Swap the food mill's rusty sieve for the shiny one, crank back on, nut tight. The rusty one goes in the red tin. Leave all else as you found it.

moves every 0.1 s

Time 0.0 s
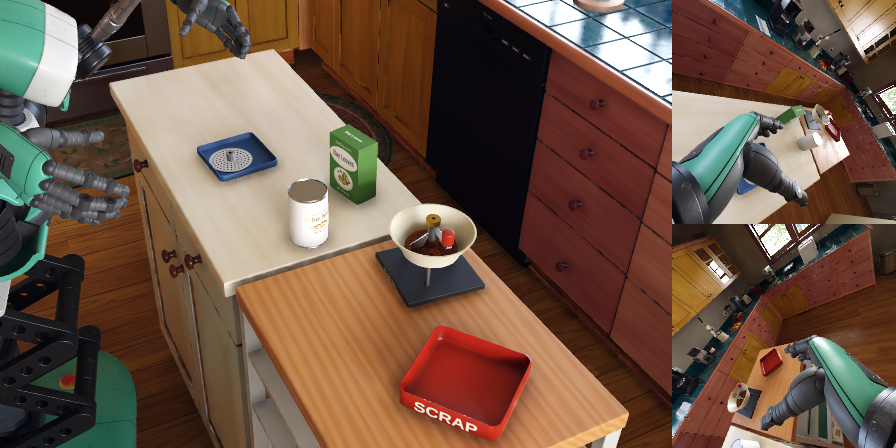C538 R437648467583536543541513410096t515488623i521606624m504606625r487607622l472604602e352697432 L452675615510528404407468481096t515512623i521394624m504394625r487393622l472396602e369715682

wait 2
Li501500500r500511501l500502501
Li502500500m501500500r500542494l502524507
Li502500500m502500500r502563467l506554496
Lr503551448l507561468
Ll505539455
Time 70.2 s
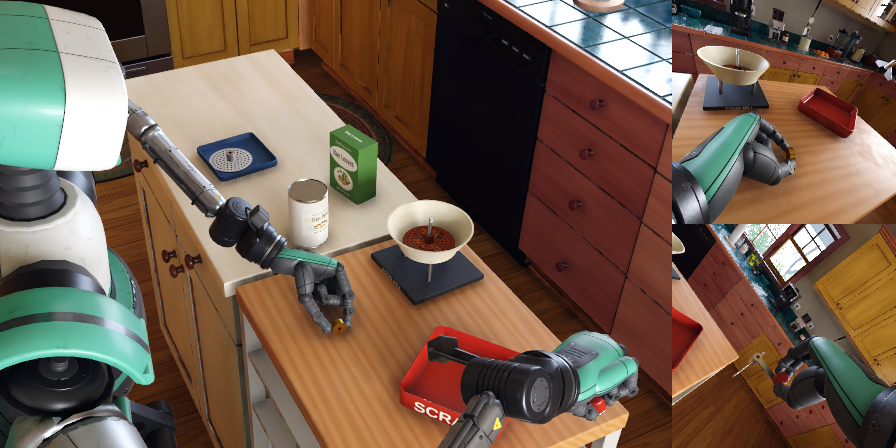C538 R580685405543590511560462570010t514533624i523559626m505556625r490543556l478541551e490657317 L509730484533562429409500458008t515469624i515437626m507455563r490457556l478459551e409663551

hold
L500501500
hold
hold
Lt501489497
Lt501487497i502512497
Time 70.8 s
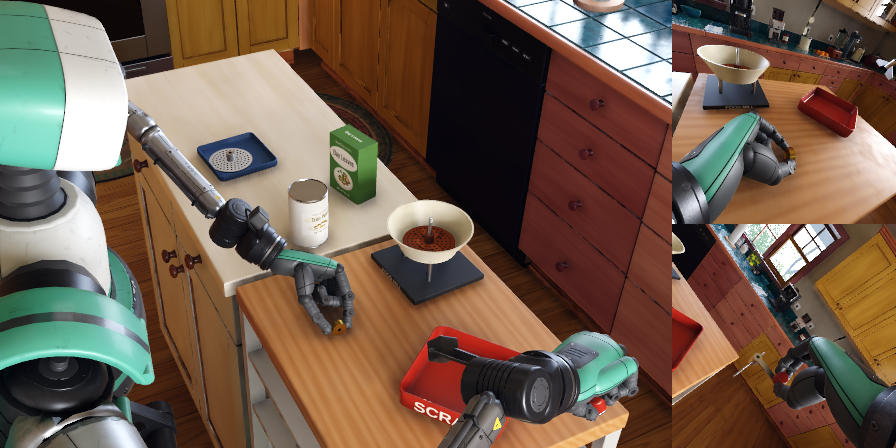C538 R580685405543590511560462570010t514533624i523559626m505556625r490543556l478541551e490657317 L509730484533562429409500458008t515469624i515437626m507455563r490457556l478459551e409664551

Lt501489498i502510498
hold
Lt501490497i501510497
hold
L500501500
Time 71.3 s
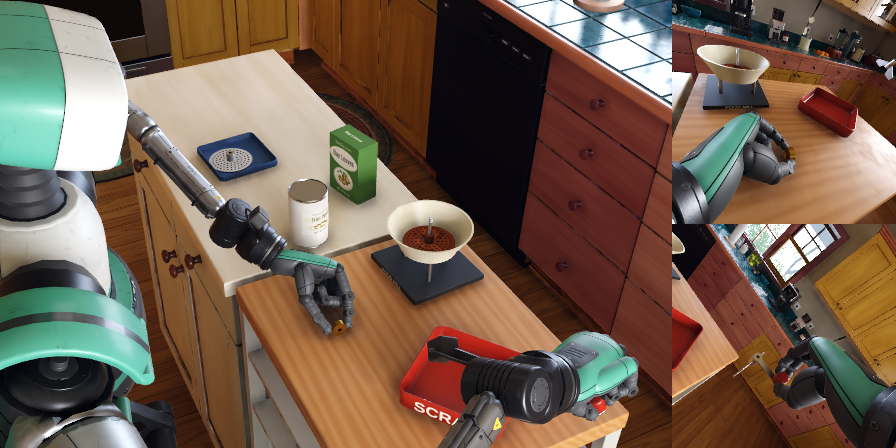C538 R580685405543590511560462570010t514533624i523559626m505556625r490543556l478541551e490657317 L509730484533562429409500458008t515469625i515436626m507455563r490457556l478459551e409664551

L500502500
Lt501489497i502511497
Lt501487496i502512496
Lt501485496i502514496
Lt501483495i502515496
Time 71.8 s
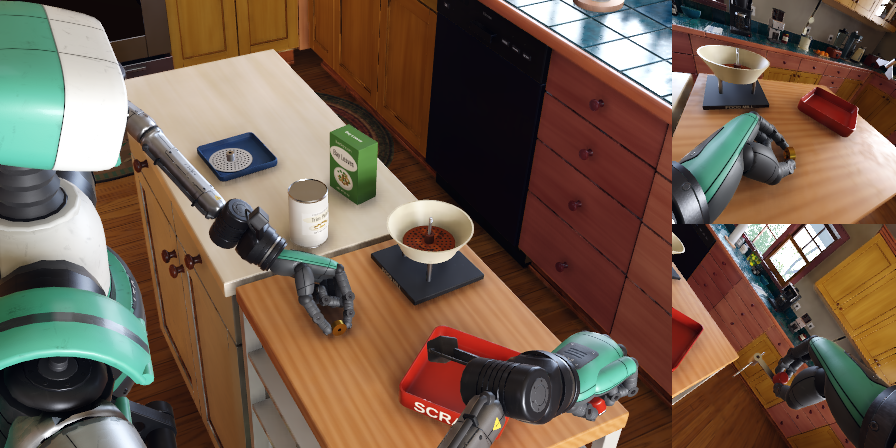C538 R580685405543590511560462570010t514533624i523559626m505556625r490543556l478541551e490657317 L509730484533562429409501458008t515468624i515437626m507455563r490457556l479459551e409664551

Lt502482494i503517495
Lt502481494i503519494
hold
Lm500500499
Lt502482494
hold
L500500500t501486496i502515496
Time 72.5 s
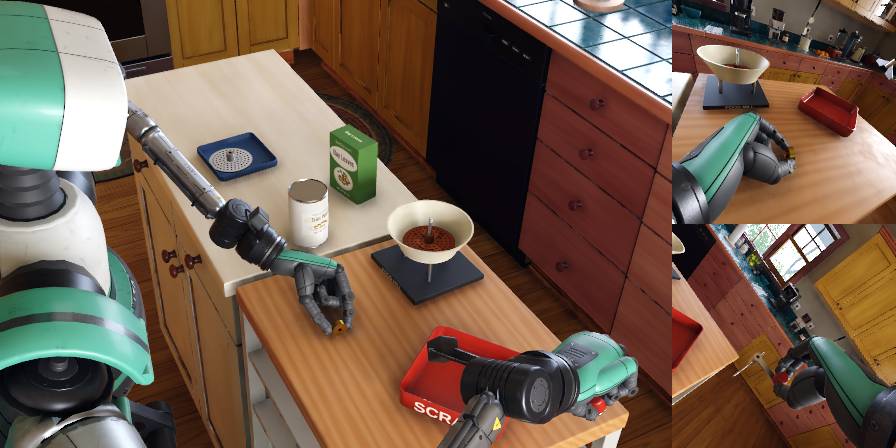C538 R580685405543590511560462570010t514533624i523559626m505556625r490543556l478541551e490657317 L509730484533562429409501458007t515468624i515436626m507455562r490457556l479459551e409664551

Lt501495499i501505499
Lt500501500i500499500
L499500500500499500500t500501500i500499500
Lt500502500i500498500
Lt500502500i500498500
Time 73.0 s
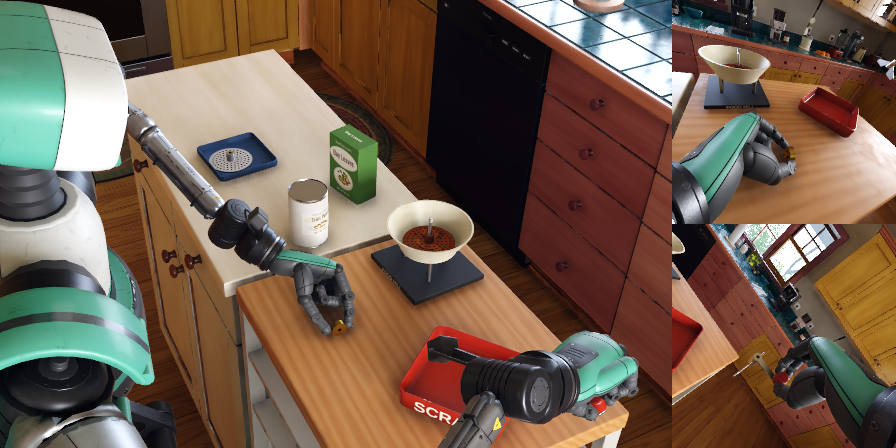C538 R580685405543590511560462570010t514533624i523559626m505556625r490543556l478541551e490657317 L509730484534562429410501457011t515470625i515434627m507455562r490457556l478459551e409664551

Lt500505499i500495499m500500502r500501501l500501501
Lt500508500i500493499m500501506r500500503l500502504
Li500495499m500501509r500501504l500502505
Rt502526490i498483493m500489494 Lr500503505l501501508
Lm499500505r500503504l501500507
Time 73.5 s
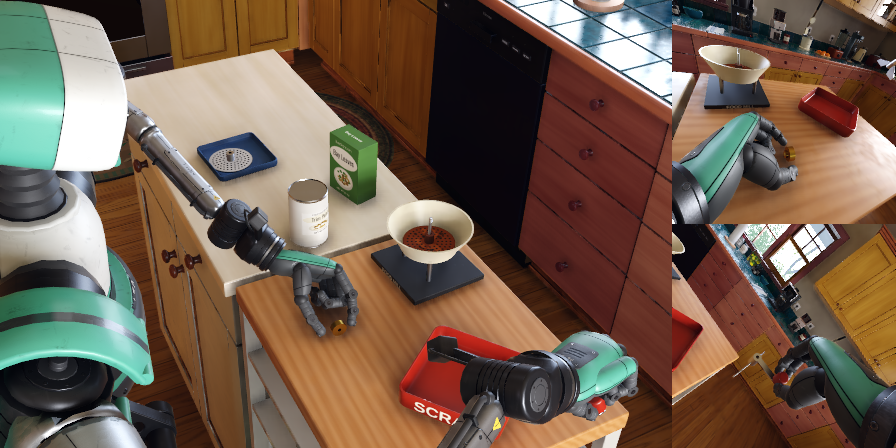C538 R580685405543590511560462570009t514533624i524558625m505557625r490543556l478541551e490657317 L509730484534562429410501457021t515478625i515427625m507457571r490460562l479461557e409664551

L501500500m499500503r500502504l500499507
Lr500500502l500499505
Lr500500502l499499504
Lm500500501r500499501
Rt505526490m500488494 Lt500502500i499499500
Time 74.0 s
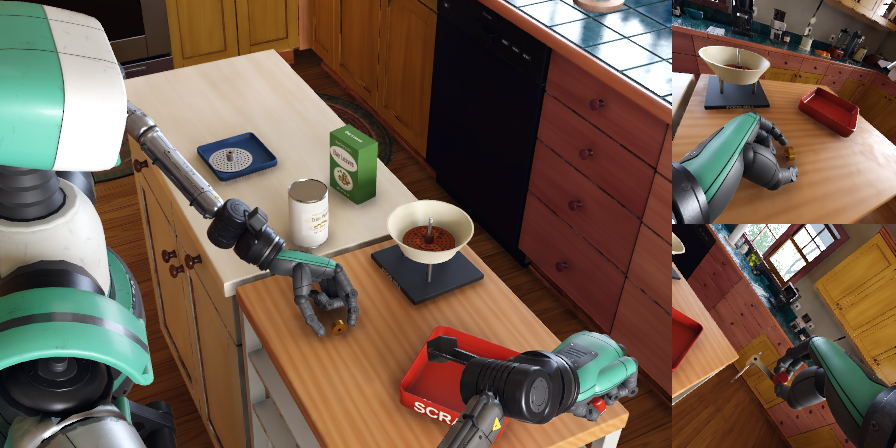C538 R580685405543590511560462570009t513533624i525557625m505557625r490543556l478541551e490657317 L509730484534562430410501457022t515479625i515427625m506457574r490460566l479461562e409664551

L502499500502501501500r500500501
L503498500506501503500
L503497499512501505500
L502496498516501507500l500500499e516490501
L501496497518501508500l500500498
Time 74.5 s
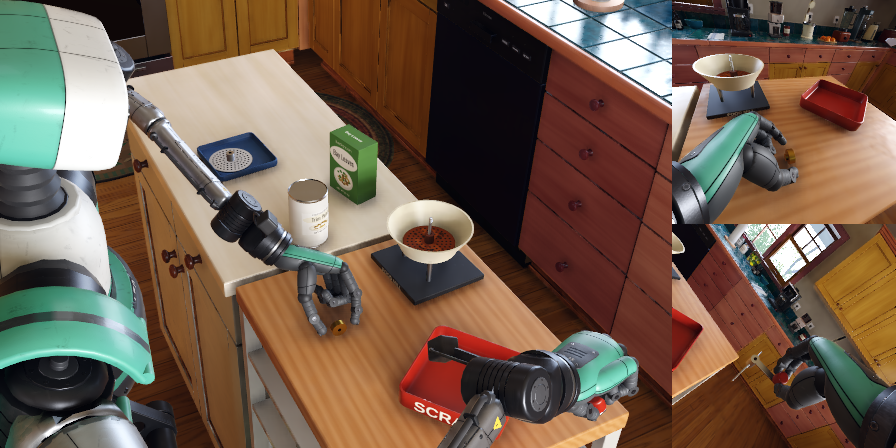C538 R580684405543590511560462570009t513533624i525557625m506557625r490543556l478541551e490657317 L510729484527577442409501458024t515480625i515426625m506457574r490460566l478460563e413661552

Rt506526490 L502496497518500508500
L502498497519500508500l500500498
L502497497519500508500l501501498
L502497497518500508500
L503497497518500508500e536495493
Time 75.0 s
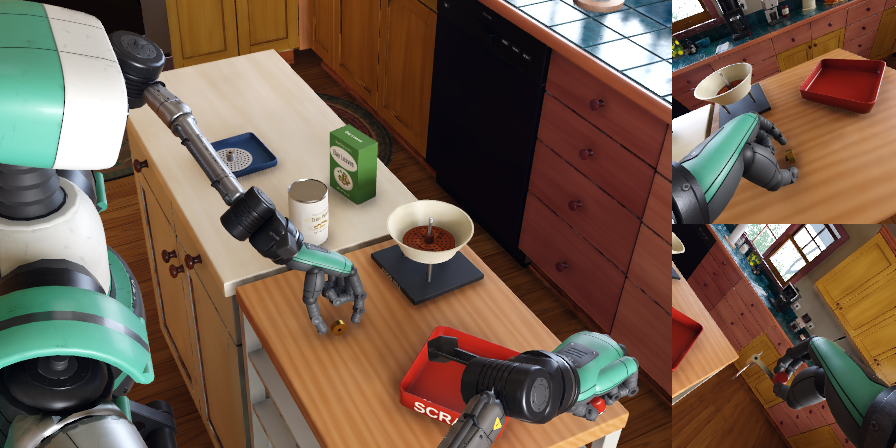C538 R580685405543590511560463570009t514533624i525557625m506557625r490543556l478541551e490657317 L510729483514595470409500459024t515480625i515426625m506457574r490460566l479461560e426659551

L502498496519500508500
L502499497519500508500
L502499497518500508500
L502500497518500508500
L502500496519500508500e540495479
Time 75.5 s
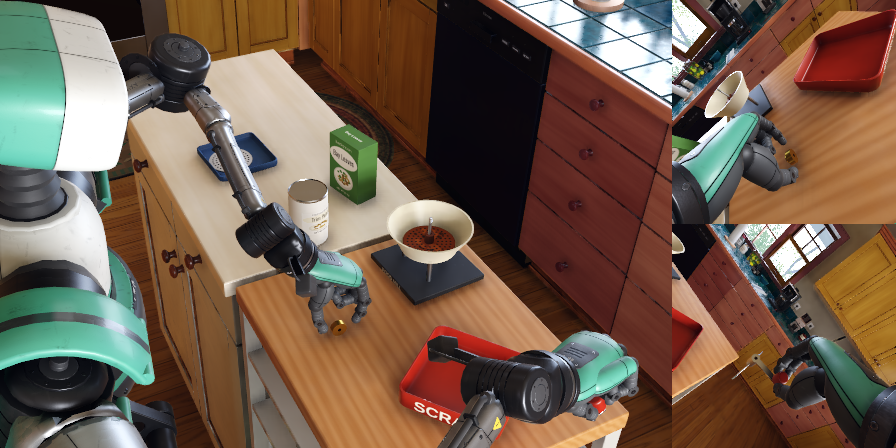C538 R580685405543590511560462570009t514533624i525557625m506557625r490543556l478541551e490657317 L510729483499600503409500459024t515480625i515426625m506457574r490460566l479461560e446657545

L502500497519499508500e539495477
Rt506526490i495483493 L502501497519499508500
L502502497518500508500
L502500497518500508500
L501501497518500508500
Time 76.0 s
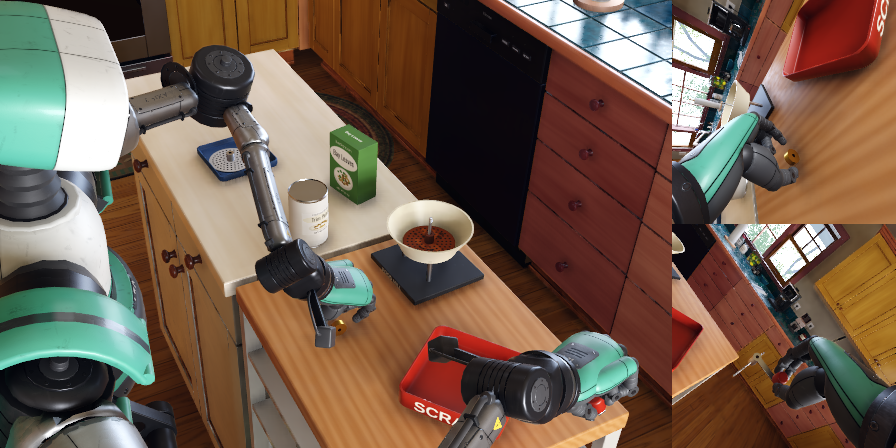C538 R580685405543590511560463570010t516532624i524558626m506556625r490543556l478541551e490657317 L510729483484592535409500458024t515480625i515426625m506457574r490460566l479461560e464656532

L501502496518500508500e527499470
L502502497518500507500e525499469
L502501498515500506500
L500502499511500505500e513497481
L500501500
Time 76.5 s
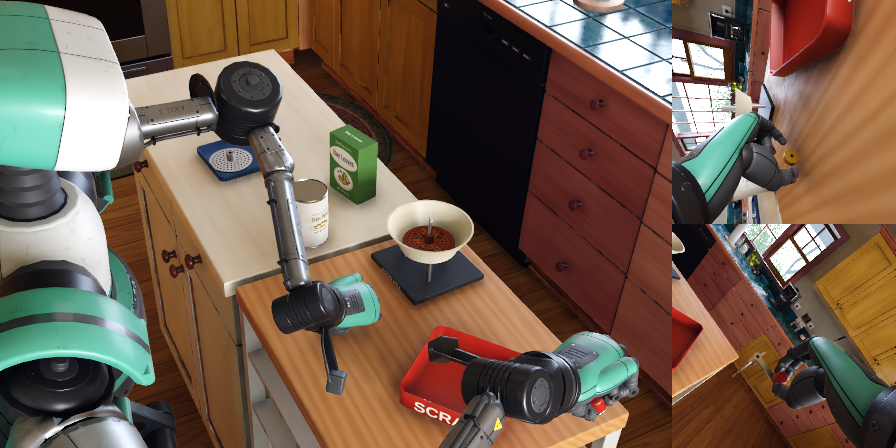C538 R580685405543590511560462570010t516532624i524559626m506556625r490543556l478541551e490657317 L510729482474578557409500458024t515480625i515426625m506457574r490460566l479461560e475656518

hold
hold
hold
hold
L499499497e503496495
L498499495e504494494
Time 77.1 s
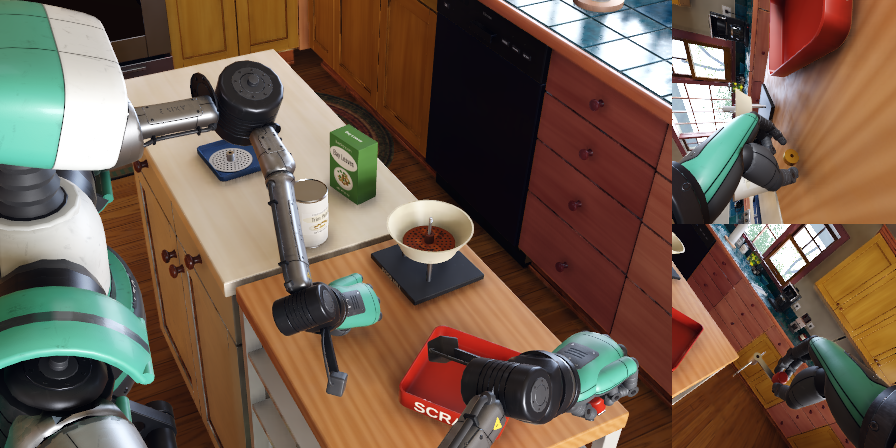C538 R580685405543590511560463570010t516532624i524559626m506556625r490543556l478541551e490657317 L510729482474578557409500458024t515480625i515426625m506457574r490460566l479461560e476655517

L498500494e504494494
L498501495e504495493
L499500497
Lt500496500i500503500
Lt500494500i500505500
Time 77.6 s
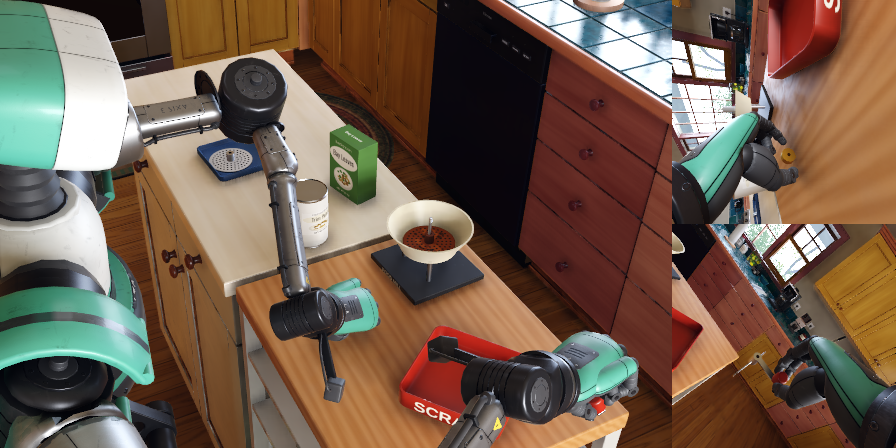C538 R580685405543590511560462570010t516532624i524559626m506556625r490543556l478541551e490657317 L510729480474578557409500458023t515480625i515426625m506457574r490460566l479461560e477653514

L500499500500499500500i500505500
Lt500495500i500505500
Lt500495500i500505500
Rt503526490i496482492 Lt500495500i500505500
Lt500495500i500505500
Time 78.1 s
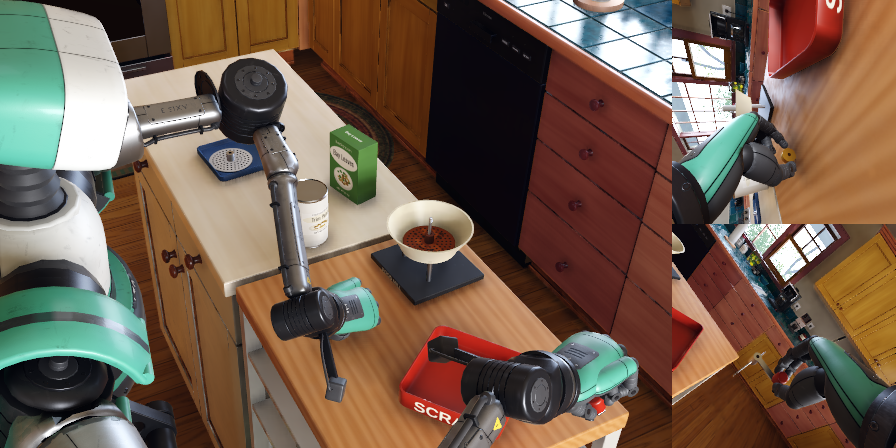C538 R580685405543590511560462570010t516532624i523559626m506556625r490543556l478541551e490657317 L510729480474578557409500457011t515471625i515434626m506457574r490460566l479461560e477653514

Lt500495500i500506500
Lt500499499i500502499
Lt501493498i501507498m500500499r500499499l500500499
Lt501486495i502513495m500500497r500500497l500500497
Lt502482494i503517495l501500497
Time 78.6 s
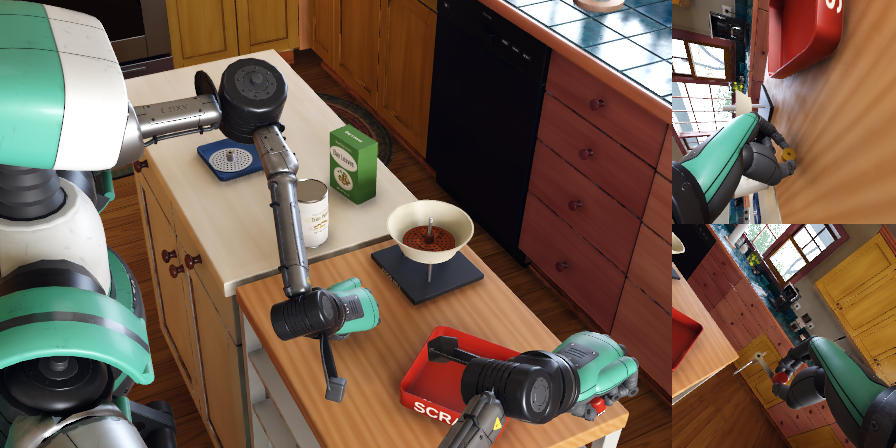C538 R580685405543590511560462570010t516532624i522559626m506556625r490543556l478541551e490657317 L510729480474578557409500458008t515469624i515436625m506457573r490460565l479461559e477653514

Lm500500497r500500497
Lm500500497r500500497l501499497
Rt502526490m500490495 Lm500500497r500500497
Lt501488497i501513496l500500499
Lt500496499i500504499m500500501r500500501l500501501e501496498
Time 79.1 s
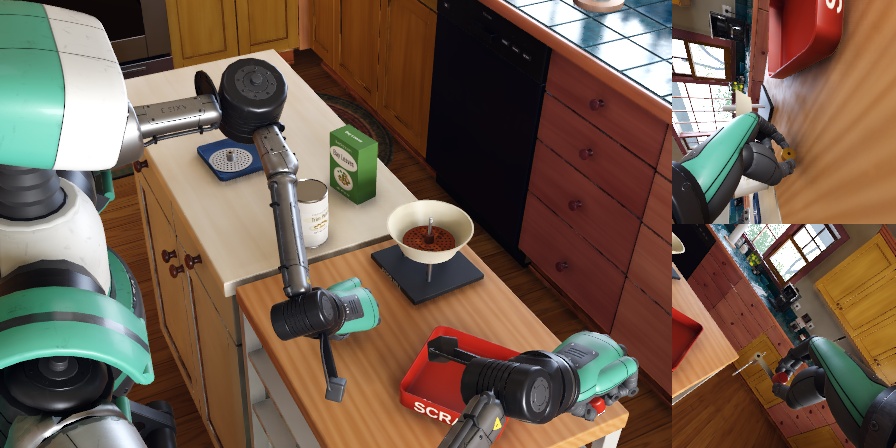C538 R580685405543590511560462570010t516532624i522559626m506556625r490543556l478541551e490657317 L510729480474578557409500457007t515468624i516436626m506457569r491460561l479460555e477653514

L500500501500499500500t500501500i500499500m500500502l500500502
Lt500501500l500500502
L499500500t500502500i500498500r500500501
Lt500502500i500498500
Lt500504500i500496500
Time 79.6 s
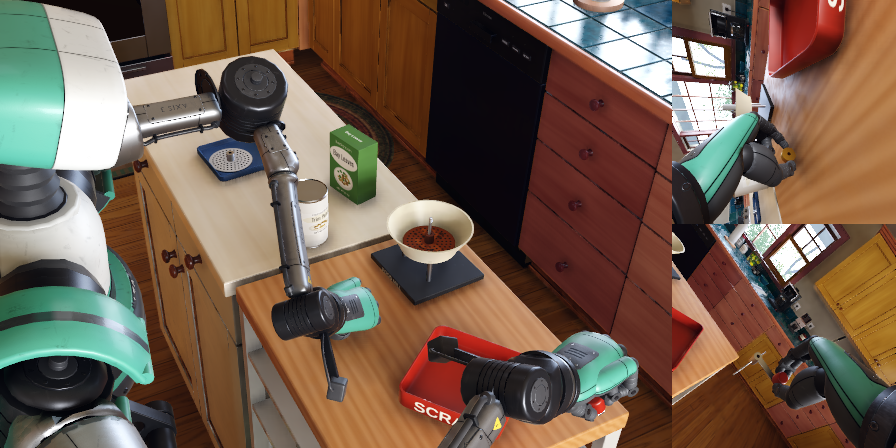C538 R580685405543590511560462570010t515532624i522559626m507556625r490543556l478541551e490657317 L510729480473578557410500457011t515471624i516434626m506457570r491460563l479461557e478652514

Lm500500501
Rt501527489 Lm500500502r500500502l500500501e501496498
L500500502500501500500t500502500m500500502l500500502
L500500503500502500500t500497500i499504500m500500503r499499503l500500502e501491498
Lt500495500i499506500
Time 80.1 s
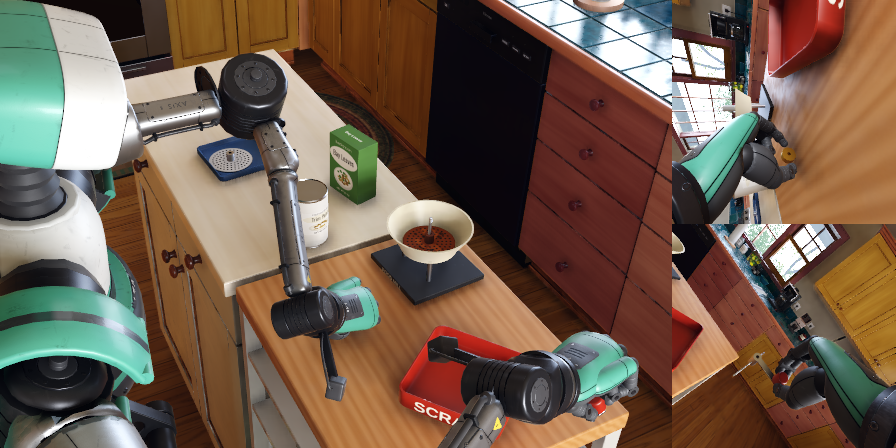C538 R580685405543590511560462570010t514532624i522559626m507556625r490543556l478541551e490657317 L510729480474578557409500458015t515474624i515431626m506457573r490460565l479461559e478650513

L499500501500500500500i500506500
L500500500500499500500t501496500i501507500
Lt501500500i500503499
Lt501494498i501508497m500500499r500500499
Lt501486496i502513495m500500497r500500497l500500497
